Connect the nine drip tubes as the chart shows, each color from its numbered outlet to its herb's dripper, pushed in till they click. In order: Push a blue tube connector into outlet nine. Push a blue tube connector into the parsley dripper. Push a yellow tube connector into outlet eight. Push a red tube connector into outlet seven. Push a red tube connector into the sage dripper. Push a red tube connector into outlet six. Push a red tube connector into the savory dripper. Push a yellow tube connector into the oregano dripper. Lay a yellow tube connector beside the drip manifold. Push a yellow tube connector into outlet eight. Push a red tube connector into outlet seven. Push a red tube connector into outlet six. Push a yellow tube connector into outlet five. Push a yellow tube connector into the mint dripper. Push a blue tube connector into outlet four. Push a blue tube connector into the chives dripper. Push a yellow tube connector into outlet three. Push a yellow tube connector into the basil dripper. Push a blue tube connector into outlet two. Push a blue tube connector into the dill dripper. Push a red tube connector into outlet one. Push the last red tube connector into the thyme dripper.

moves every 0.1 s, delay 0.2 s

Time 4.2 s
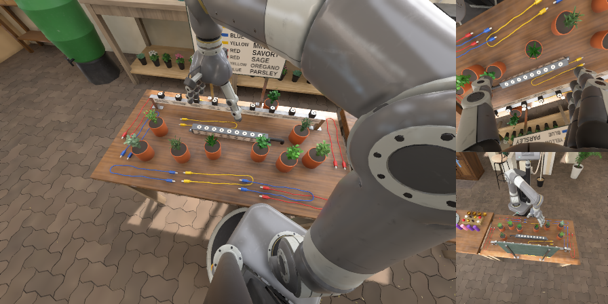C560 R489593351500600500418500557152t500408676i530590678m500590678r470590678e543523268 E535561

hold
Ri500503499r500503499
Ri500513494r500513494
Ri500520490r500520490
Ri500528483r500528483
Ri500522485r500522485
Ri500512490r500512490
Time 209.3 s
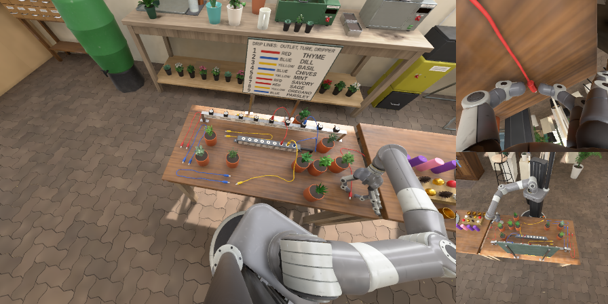C560 R671711303485590460563478425018t500478658i530621660m500519660r470623659e646630241 E535561

Rt500503500m500495500
Rt500503500m500495500
Rt500499500m500499500
Rt500501498i500502498m500495497r500501499
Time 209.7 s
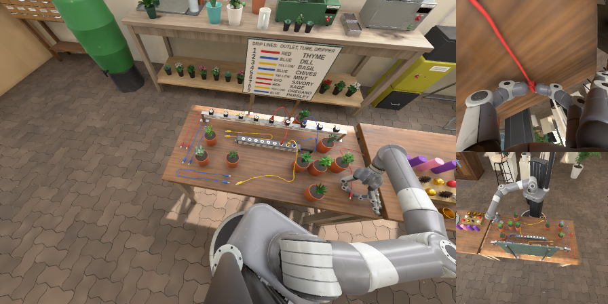C560 R671711303485590460563478425011t500481658i530621660m500516660r470622659e646630241 E535561

R499500500i500501499r500499500
R499497500500501500500t500503499i500500499m500495498
R500491500t500503499i500501499
R502483499t500504499i500501499m500497499r500502498
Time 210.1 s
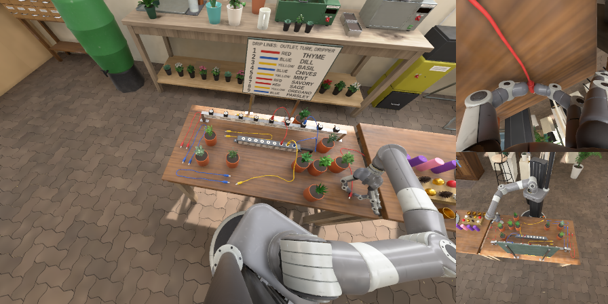C560 R671710303484590460562478425008t500481657i530619662m500513659r470618663e646630241 E535561

R504474497t500504498i500502499m500495498r500503498e502483496
R507467496t500505498i500500499m500494498r500501499e502477496
R510463494i500498501m500493497r500499500e502473497
R511461493500500500500t500506497i500495504m500492496r500498501e502472496
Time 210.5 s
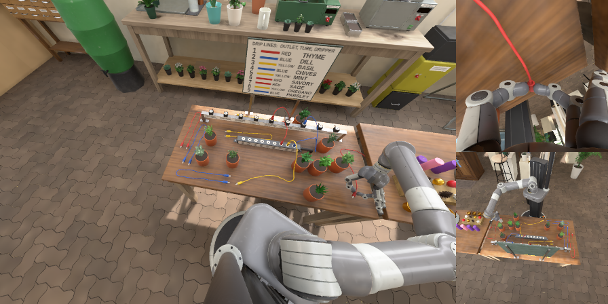C560 R672702302485590460562478425007t500482658i530617663m500513659r470616665e646625240 E535561

R514463492501500500500t500507497i500492505m500491496e500474494
R517468490502499499500i500492505m500490495r500502499e500481492
R519474487503499499500t500508496i500494504m500489494r500502499e499482488
R521477486504499499500i500492505m500488494r500501499e498481486
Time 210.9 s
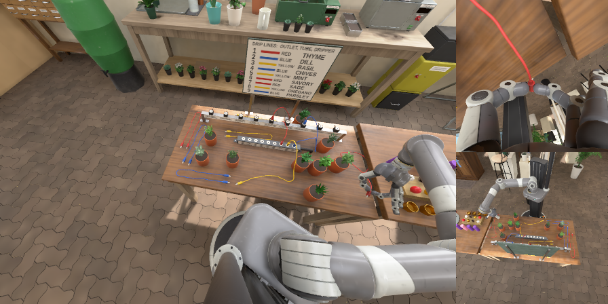C560 R678686299485591462562478425007t500483658i530611668m500513660r470609670e647613237 E535561

R523478485504499498500t500508495i500492505m500487493
R523479485505500498500t500509495i500494503m500486492r500499500
R523480484505500498500t500508496i500496502m500488494r500495503
R523480484505499497500t500509495i500497501m500486492r500494504
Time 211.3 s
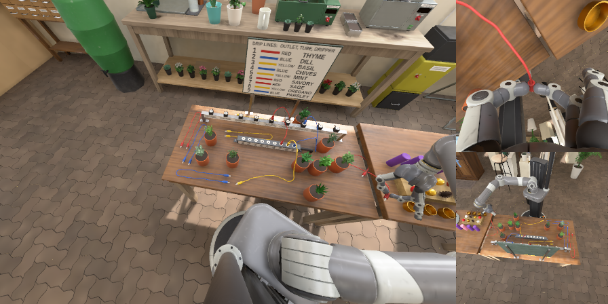C560 R687675293488594467563482425007t500483658i530602673m500513660r470609669e646606231 E535561

R520480484505499497500t500508496i500496502m500488494r500493504e498500483
R516482483505499497500t500509495i500496502m500486492r500496502
R511485479504499498500t500508495i500496502m500487492
R504487477504499498500t500507496m500488493r500497501
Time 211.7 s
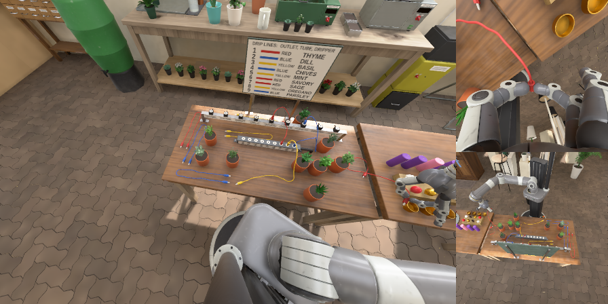C561 R697666286492596475563485424007t500483658i530598675m500513661r470602673e645604224 E535561

R500489475503500498500
R498490474503500498500i500499500r500496502e491502468
R498491475503500498500r500496502
R498491476503500498500
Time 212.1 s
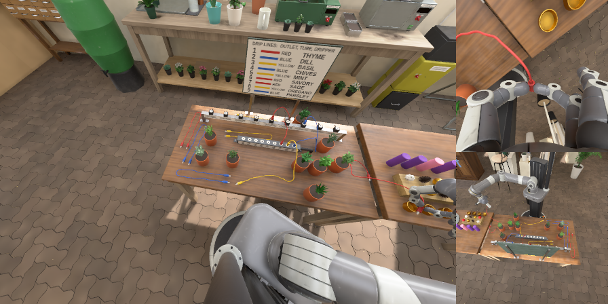C560 R698660275496598481564488424007t500483658i530595677m500513661r470599675e642604209 E535561

R498492480503500499500
R498495486
R499498492501500500500r500499500
hold
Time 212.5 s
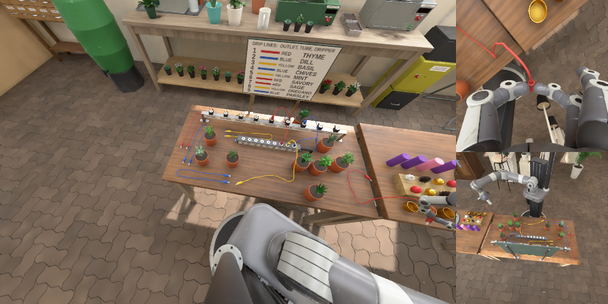C560 R697657266498599485563490423007t500483658i530594676m500513661r470596676e639604200 E535561

hold
hold
hold
R500499500
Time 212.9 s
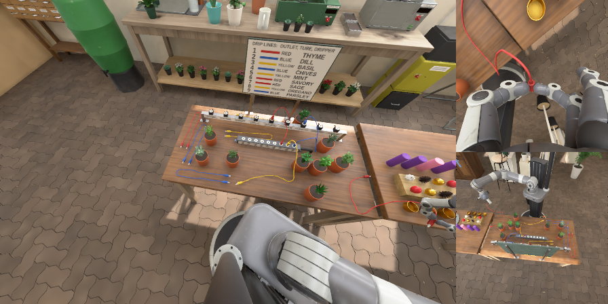C560 R697657265498599486563490423007t500483658i530594676m500513661r470595676e638604199 E535561

hold
hold
hold
hold
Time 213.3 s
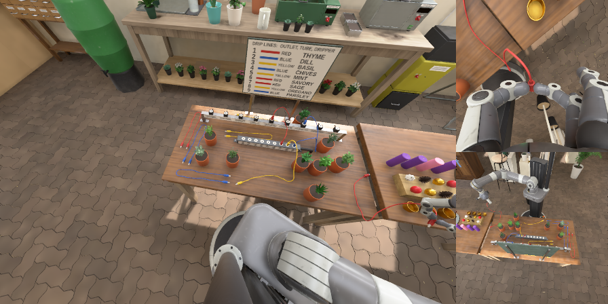C560 R697657265498599486563490423007t500483658i530594676m500513661r470595676e638604199 E535561

hold
hold
hold
hold
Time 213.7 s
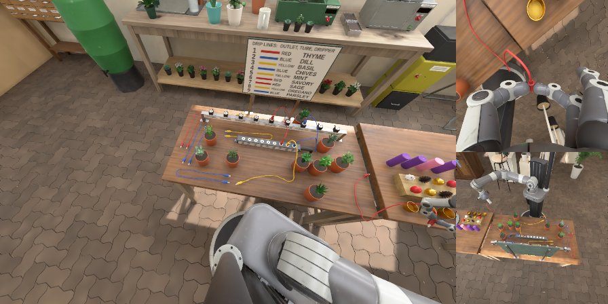C560 R697657265498599486563490423007t500483658i530594676m500513661r470595676e638604199 E535561

hold
hold
R499492502500500498500e500498500
R499483506500501495500e499492500
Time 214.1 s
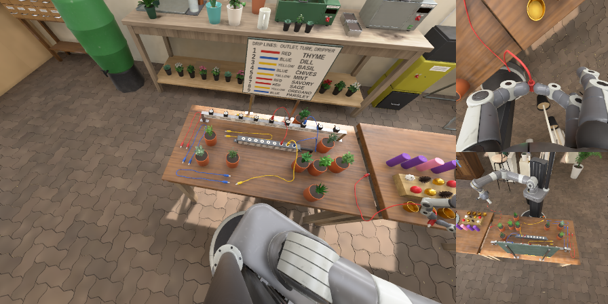C560 R697657265498599486563490423007t500483658i530594676m500513661r470595676e638604199 E535561

R497470510500503492500e497481500
R495460514500503490500e495473501
R492453516501503489500t500508495m500487492e493468501
R490451518501503488500m500488493e492467502
